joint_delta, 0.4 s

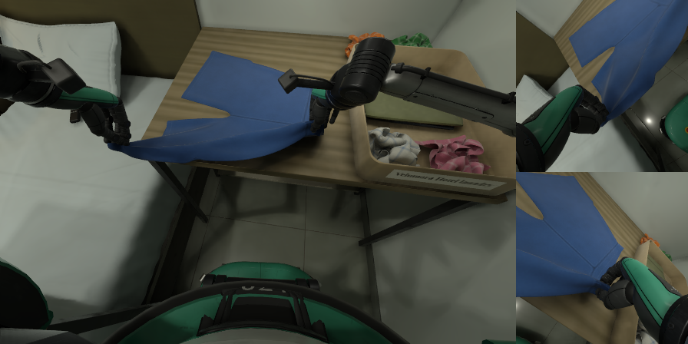R joints 77 50 -77 121 47 -82 70, 482 -118 877, -9 0 -100, 100 0 -9, 2, tips 15 42 122, 17 60 125, 4 59 125, -12 54 122, -28 56 109. L joints 10 62 10 133 67 -97 23, 381 300 927, -28 6 -96, -94 20 28, 0, tips 16 -53 119, 21 -57 126, 4 -50 123, -12 -48 122, -28 -50 109. Torso joints 221. Base. Head 2 52. Camera 138 3 1253, 49 3 -87, 4 -100 -1

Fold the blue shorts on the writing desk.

R499495502516494470538499t505528484i502480492m500491496r500500500l500501500 L656515403427524501488500t504479487i499523490m501506497r500499500l500500500 B500500500
